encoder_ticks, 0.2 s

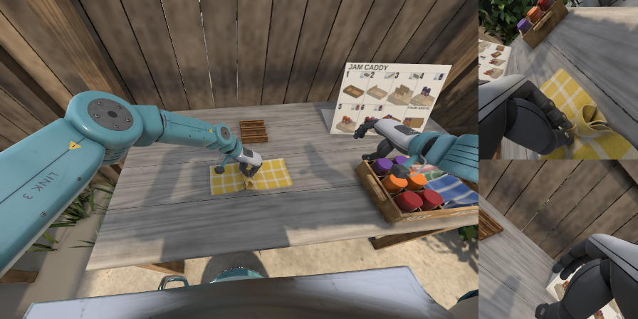R joints 88 99 -101 135 24 -38 69, 429 -386 1023, 34 1 -94, 94 1 34, 50, tips 15 14 124, 21 79 125, 4 79 125. L joints 91 -5 -137 59 -13 25 102, 480 -79 833, 0 -2 -100, -1 100 -2, 0, tips 14 -33 125, 21 -46 124, 3 -44 124. Torso joints 345. Base. Camera 129 -6 1393, 60 -5 -80, -8 -100 0
3055,3179,896,3585,2326,1611,2829,50,15,14,124,21,79,125,4,79,125,3083,1994,493,2714,1904,2333,3212,0,14,-33,125,21,-46,124,3,-44,124,345,0,0,2048

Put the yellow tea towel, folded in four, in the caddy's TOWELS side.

3055,3180,897,3586,2328,1610,2827,50,15,14,124,21,79,125,4,80,125,3120,2013,514,2763,1855,2331,3268,0,19,-68,109,18,-26,113,6,-35,119,345,0,0,2048
